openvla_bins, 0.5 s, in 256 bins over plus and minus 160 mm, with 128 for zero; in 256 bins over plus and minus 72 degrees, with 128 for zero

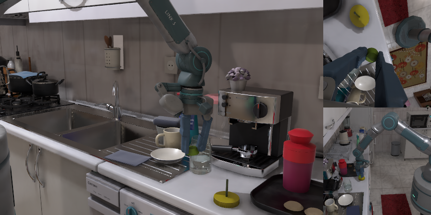R 73 116 929, -5 98 20, -98 0 -21, 27. Camera 439, 0 -98 -21

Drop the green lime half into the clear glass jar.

155 83 203 128 102 122 52
